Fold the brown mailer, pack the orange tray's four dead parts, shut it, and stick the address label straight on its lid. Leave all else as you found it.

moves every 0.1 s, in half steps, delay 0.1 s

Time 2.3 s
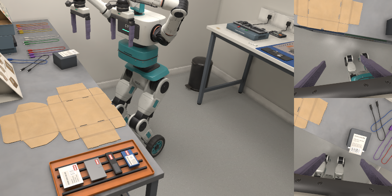C533 R409658660500600500427500568128e392603732 L475644609500600500427500568128e548593614

hold
B500500502
B500500507
B500500515
B500500523
L502500500 B501500530
B501500536
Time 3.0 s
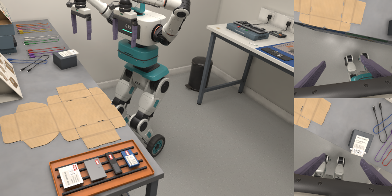C533 R411658656500600500424500565128e392603727 L480644608500600500424500565128e553593616

R502500498 B500500543
B500500549
L502500500 B501500555
B501500561
B501500566
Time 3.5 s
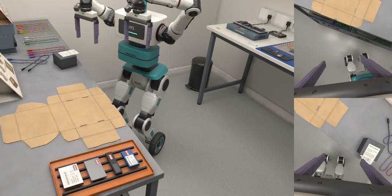C533 R423658641500600500414500552128e391603707 L498644605500600500414500551128e569593626

B501500570
B501500574
B501500577
L502500500 B501500579
B501500581
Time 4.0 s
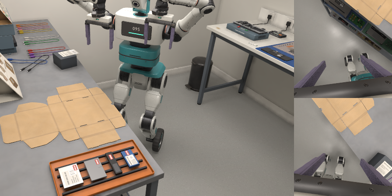C533 R446658621500600500404500526128e397603677 L528645607500600500403500526128e590593646

R502500500 B501500582
B501500583
B501500583
B501501582
B501501580
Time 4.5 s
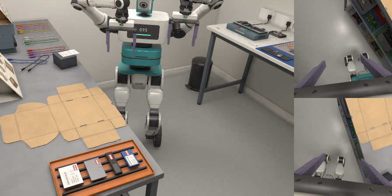C533 R478658607500600500400500495128e414603645 L560645619500600500400500495128e607593676

B501500578
B501500576
B500500572
B500500568
R498500500 B501500564
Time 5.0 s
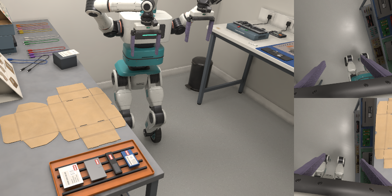C533 R510658604500600500406500466128e439603622 L586645640500600500406500466128e614593707

B501500559
B501500553
L498500500 B501500546
B500500540
B500500534
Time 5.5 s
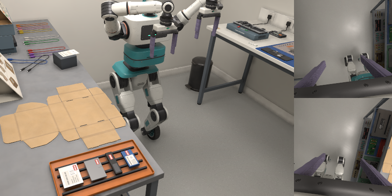C533 R534658607500600500415500447128e460603609 L600645659500600500416500446128e613593731

B500500527
L500500498 B500500519
R498500498 B500500511
B501500505
B505500501
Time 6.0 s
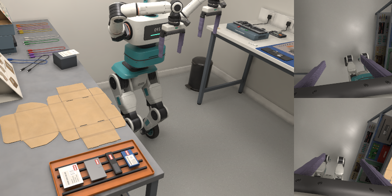C533 R543658610500600500421500439128e469603606 L604645667500600500421500439128e611593741

B513500499
B523500499
B533500500
B541500501
B548500500
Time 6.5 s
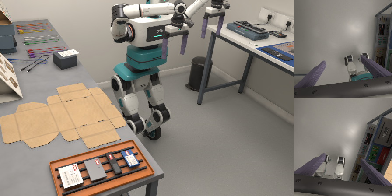C533 R548658603500600500421500439128e475603598 L610644660500600500421500439128e616593733

L500500498 B555500500
B560500500
B564500500
B567500499
B568500500
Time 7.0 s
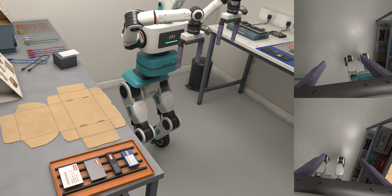C533 R567658579500600500421500439128e493603574 L628644636500600500421500439128e635593709

B568500500
B567500500
B564500500
B560500500
B554500499
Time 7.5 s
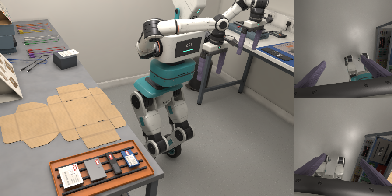C533 R590658549500600500421500439128e516603545 L651645606500600500421500439128e657593679

B548500499
B541500500
B533500500
B523500500
B514500500
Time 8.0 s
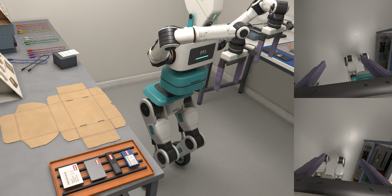C533 R605658529500600500420500439128e531603525 L666645586500600500421500439128e673593659

hold
B501500496
B501500490
B504500484
B506500478
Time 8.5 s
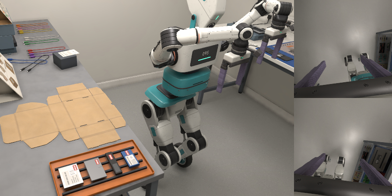C533 R606658526500600500420500440128e532603522 L667644582500600500420500440128e675593655

R500500498 B507500471
B508499465
B510499459
L500500498 B511500454
B512500448
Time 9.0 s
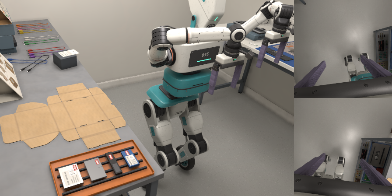C533 R595658519500600500413500450128e521603524 L663644567500600500413500450128e680593639

R498500500 L500500500 B513499443
L498500498 B514499439
B515499435
B516499430
B517499427
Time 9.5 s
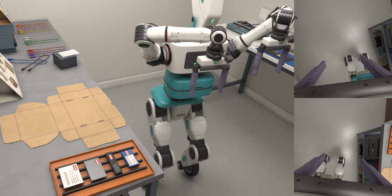C533 R574658509500600500404500471128e503603530 L651645541500600500405500470128e683593607

B517499424
B518499421
B518499419
B519498418
B519498417
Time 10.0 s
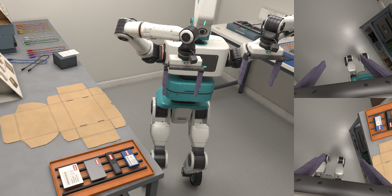C533 R543658504500600500400500500128e482603545 L627645512500600500400500499128e676593566

L498500500 B519498416
B519499415
B519499416
B519499417
B519498418
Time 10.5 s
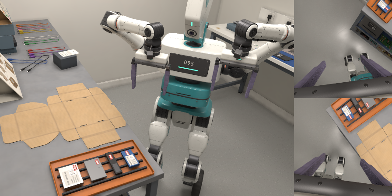C533 R510658509500600500405500531128e464603568 L591645491500600500405500531128e655593526

B518498420
B518499423
B517499425
B516499428
B515499432
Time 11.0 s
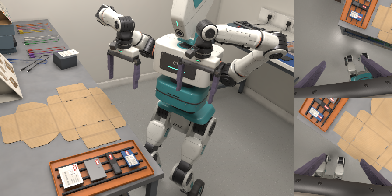C533 R481658523500600500419500558128e455603593 L553645481500600500419500558128e625593496

B515499436
B514499441
B513500446
B511500451
R502500500 B510500456
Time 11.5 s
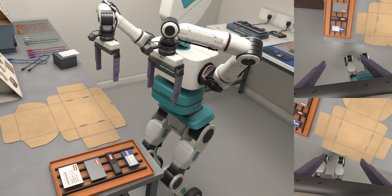C533 R462658540500600500435500576128e454603613 L523645482500600500435500576128e596593479

L502500500 B508499462
B507499467
B506500473
B505500480
R500500498 L502500498 B503500487
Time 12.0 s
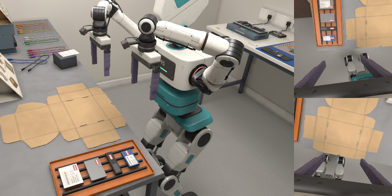C533 R454658552500600500446500584128e455603626 L505645486500600500446500584128e578593473

R500500498 B502500493
hold
hold
hold
hold
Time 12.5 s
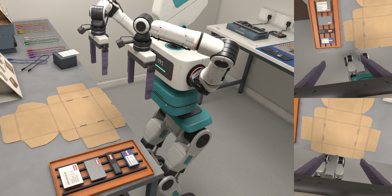C533 R452658554500600500448500586128e456603628 L502645487500600500448500585128e574593472

hold
R479512505496516501460 L494516503500486500460e495506493
R457524510492530501460 L491534507500470500460e488514486
R447530512492536501460 L487540510500464500460e486518484
R447528512492536503500 L487540510500464500500e486516486
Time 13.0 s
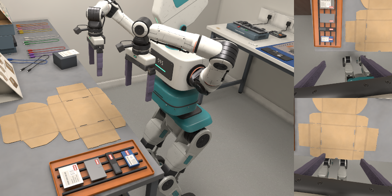C533 R446661555499600497461503592128e455605630 L501649488500600500436500577128e573594470

R449526511490536503500 L487538510500466500500
R449526511490536503460 L487538510500466500460
R447528514492536503460 L487540510500466500460e487508494
R449528511492536503460 L489540510500466500460e486516488
R449528511492536503460 L489538508500466502460
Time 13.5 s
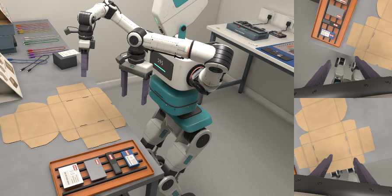C533 R432669558495599490495510599066e452609637 L497660490500600500415501552083e569597468

R449526513490536503460 L487538510500464502460
R449526513490536503464 L487538510500464500460
R447528514492536503500 L487538510502466500460
R447528512492536503500e498508512 L489540508502466500460
R449526511490536503500e500506512 L489540508500466500460e481512495
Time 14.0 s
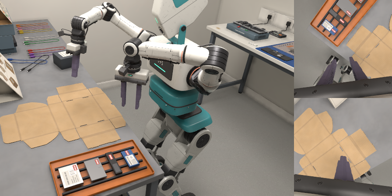C533 R418677562488598485528518594000e451613642 L494671493500600500402500521041e565598468

R447526514490536503500 L487538510500466500470e479514493
R447526514490536503500 L487538510500464500500
R447528514492536503500 L487538510500464500500
R449528513492534503500 L489538510500466502500
R447526514492534503500 L489538508500466502500e482508501
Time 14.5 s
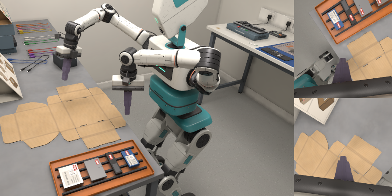C533 R404684565480596483558526577000e450616645 L491681496500600500401500488000e559600468

R447526514490536503500 L487540510500466500500e477516495
R447528514490536503500e490522501 L487542510500466500500
R451536513492534503500e488528502 L487548510500466500500
R463556511492530503500e486530498 L487564508500472500500e468530490
R477570505494522503500 L487574508500480500500e465540485
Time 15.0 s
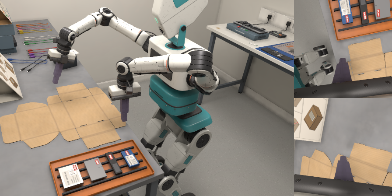C533 R390693569472594483579533552000e447621645 L487694498500600500410500457000e553603469

R490550501498510500500 L492550503
R498516500 L496516501500498502500
hold
hold
R504520499e497514505 L492518503
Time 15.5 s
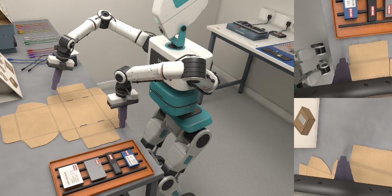C533 R388701569470594483582534546000e446625644 L486702499500600500413500451000e548608467

R508536501e493528509 L485536506
R508536501500502500500e495522509 L485536506
R510522499 L488522504
R517510493 L486510504
R521504495 L483504507
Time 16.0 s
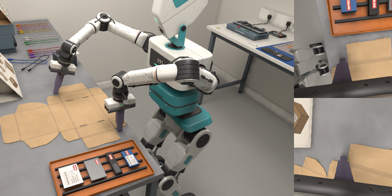C533 R390708569470594484582534545000e445629645 L483709500500600500413500451000e543611467

R522502499500498500500 L494502513
R521502505500496500500 L515502518500498500500
R527502506 L527502522500496500500
R529502506500496498500 L527502522
R527502504 L527502522502496502500
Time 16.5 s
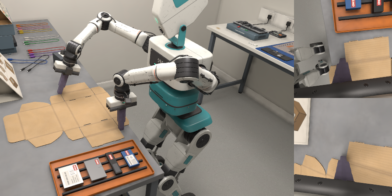C533 R395708570469594484581535547000e445629648 L485709503500600499414500450000e543610469

R523498505499496496500 L529500520
R505486505 L530486512
R486468502 L529470502
R508454483497498494500 L513456508500500502500
R544452455496498488500 L496450527499500506500e513472518
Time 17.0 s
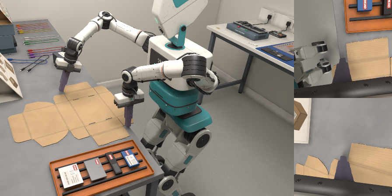C533 R397704571471594482581534548000e447628651 L493705506499600500414499448000e549607467

R565472432495498482500 L495466549500500512500e504466528
R573494419493496477540 L501486564499502518500
R576504412492496475500e487496441 L506496570499502520500
R576506410492496475500e489500439 L506498572499502520500
R574504411490496475500e489506439 L507498574499502522500
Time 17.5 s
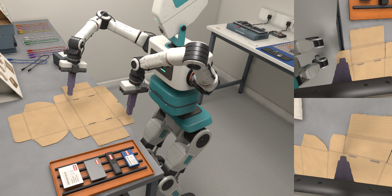C533 R416699551490597477584521549000e445625640 L492699522484599498415486449000e550598475

R574504413490496475500e491510439 L507498574499502522500
R574502413492496475500 L509498574499502520500
R574506413492498475500 L508504570501502520500
R564526424493498479500 L506524554500500516500
R550544440493498483500 L503542536501500510500
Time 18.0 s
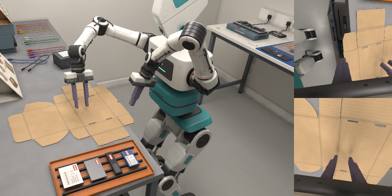C533 R436701527513595470586504551040e443628622 L494699541465594497419468451000e548587492

R528544468495498491500 L501532518
R508532489
R502516500 L502500500500500500500
hold
hold
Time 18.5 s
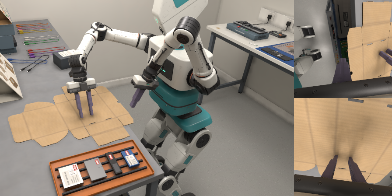C533 R441708521519593468586500552040e442634616 L495704544462593497420466451000e543586502

hold
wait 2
L494524499
L490548497
L490558497e450522531
L490554497e453526525
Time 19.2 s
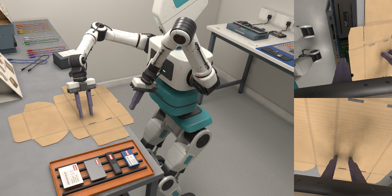C533 R441708521519593468586500552040e442634616 L494710544462593497420466451000e539588505

L485534494e471520508
L480506489e495506495
L478474487e523484489
L480452487e542474484
L482440488e549476473
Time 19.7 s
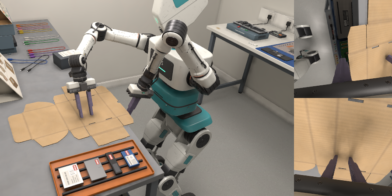C533 R441708521519593468586500552040e442634616 L489715542462593497420466451000e534590506

L478438485e545484461
L467440481500500502500
L456444476
R503516504 L447456469
L445468468
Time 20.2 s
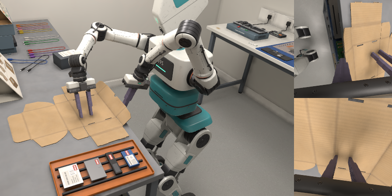C533 R441707521519593467586501552039e442634616 L483699538463593498419467451000e544587496

L439484468
L435500471
L434518475
L441528480e462524503
L462522489
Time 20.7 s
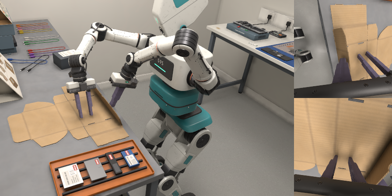C533 R441708521519593467586501552039e442634616 L469697530463593497420467451000e540594489

L486504498501502504500
L506470497509504507500
L521440489516506510500
L532428483518508512500
R503506506 L534430483520506511500
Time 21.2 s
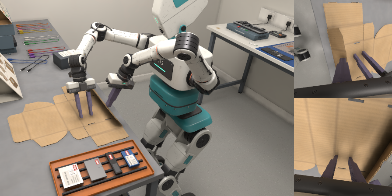C533 R441708521519592467586501552040e442634616 L467693528460591504420466451000e544595483

R505472509504500499500 L522450483525496503500
R509432517506500501531e512454510 L508468483527486492500
R515412536509500507500 L499478482529480488500
R527424559516500510500 L500480484531480488500
R537436572520500511500 L499480482531480488500
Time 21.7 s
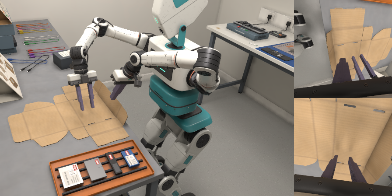C533 R443696525517594471586500552040e444626618 L472680523458588522424479439000e560601467

R539448577522500513500 L499478480531478488500
R546470584522500513500 L499478482531478488500
R551490590524500513500 L499480482531480488500e519524479
R554504591524500513500 L497482482531480489500
R550510584522500511500e520470525 L499484482527480490500
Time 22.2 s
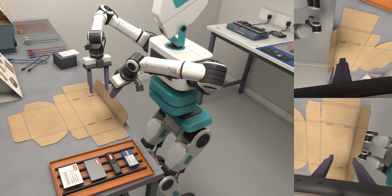C533 R455685546505599489586501552071e449613628 L472674518462584539437508423000e565610459

R532510552515500506500 L500492488517488493500
R511504519 L499498496
hold
hold
R504532497 L499496492511492494540
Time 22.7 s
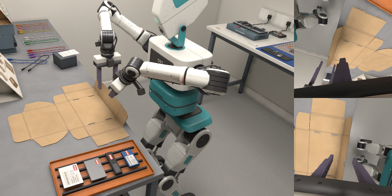C533 R461686558500600500586500551071e452609632 L471672516462579547445521419000e567613457

R506562497 L498490484525482488540
R499574494 L497492480531478488540
R491566491500502500460 L497492482531480489540
R482542490500502500460 L497494480531480489540
R478514487498500500460e497504490 L497498478531478488540
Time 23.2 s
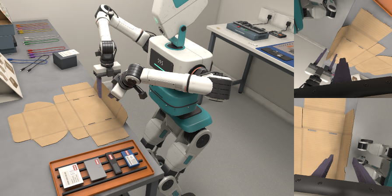C533 R461700557500600501586500551071e448614628 L471670512461572557459542419000e570619454

R485500492 L497500480531480488540
R495498497500500500460 L497502480531480488540
R500500500500500500461 L497504478531480488540
R500498502 L495506479531480489540
R504486516495494497500 L495506479531478489527
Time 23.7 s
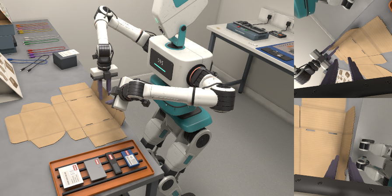C533 R458702555500600500586500551031e448615627 L470670506456558568481568430043e574627450

R509474533491486491500 L497508478529478488500
R508468539486482490500 L497510478529480488500
R510468541486484490500 L495510479531480488500
R512468539488484490500 L495510477531480489500
R510466539488484488500 L495510477531480489500
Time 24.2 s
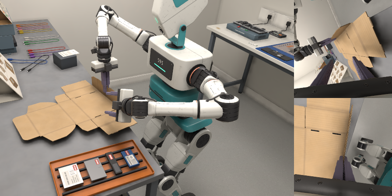C533 R460695563507599491580500561003e449618643 L469672500447543573501587451070e579635447

R510466539488484488500 L495512477529480488500
R509470537488484490500 L495512477529478488500
R507482523493490493500 L496512474531478488500e520514499
L497512476529480490500e518514499
L496506484517488493500
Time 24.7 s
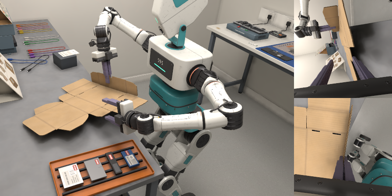C533 R462688573517597483570501571003e452624659 L468675493436528572519596480070e584641447

hold
hold
hold
L493532509500506500500
L481560521502512500500
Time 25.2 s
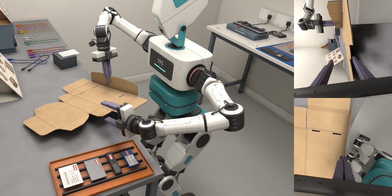C533 R462688573517597483570500571003e452624659 L467676492434524571522597488070e585642446

L463554536506520497500
L449532550506528497500
L444522559505530495500
L442520559507530495500
L443520557508530497500
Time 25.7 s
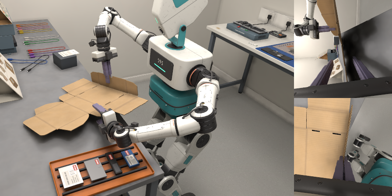C533 R462688573517597483570500571003e452624659 L455688504453522585522597488070e561648448

L447520552506528497500e380528554
Re502496502 L466512531504518497500
L487502510
hold
L502500498500498500460
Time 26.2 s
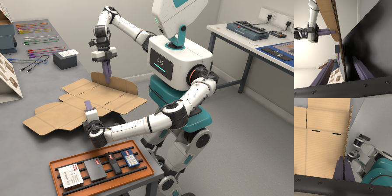C533 R462688572517597483570500571003e452623659 L446691512469519593522597488070e537653458

L500500498500498500460
L500500500500500500460
L500500500
L498500500500500500460
L500500500500498500463
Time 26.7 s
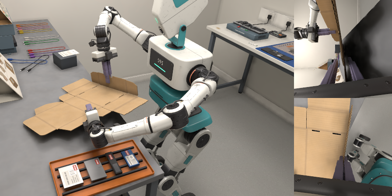C533 R462688573517597483570500571003e452623659 L446691512469519593522597488030e538653458

L500500500
hold
hold
hold
L498500500498502502500
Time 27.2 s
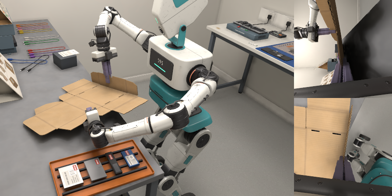C533 R462688572517597483570500571003e452623659 L446691512468519593522597488003e538653457

R495506497502502502500 L490500499492506511500
R491510491505504503500 L480502499485512520500
R488512490505506503500 L476502499482514527500
R486512490505506503500 L476502499482512527500
R488510490505504503500 L478502499482512529500
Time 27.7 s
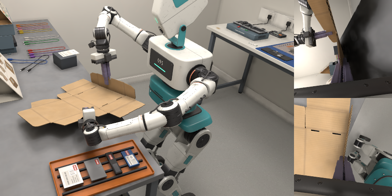C533 R461690571515598485573499568003e451622657 L442691512472524593505597477003e533654461

R488510490505506503500 L480504501482512529500
R488512490505506505500 L480504501480512529500
R488510490503506504500 L480504501480512529500
R488510490503506504500 L482504503480512531500
R488510490503506504500 L482506503480512531500
